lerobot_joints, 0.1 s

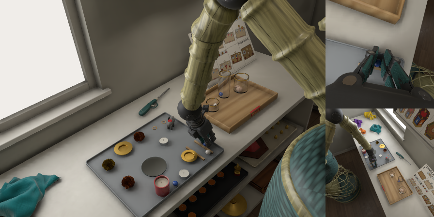R joints 139 -12 6 122 -42 -28 140, 603 -203 34, 0 -41 -91, -100 -2 1, 18. Torso joints 605. Base. Camera 4 439 876, 64 -46 -61, -63 -77 -8
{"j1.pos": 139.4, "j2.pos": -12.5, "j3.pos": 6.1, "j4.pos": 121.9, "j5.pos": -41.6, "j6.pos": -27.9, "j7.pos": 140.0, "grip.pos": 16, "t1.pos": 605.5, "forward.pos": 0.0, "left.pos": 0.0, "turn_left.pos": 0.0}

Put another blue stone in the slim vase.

{"j1.pos": 141.5, "j2.pos": -9.5, "j3.pos": 6.3, "j4.pos": 122.2, "j5.pos": -43.0, "j6.pos": -29.3, "j7.pos": 138.6, "grip.pos": 11, "t1.pos": 606.4, "forward.pos": 0.0, "left.pos": 0.0, "turn_left.pos": 0.0}
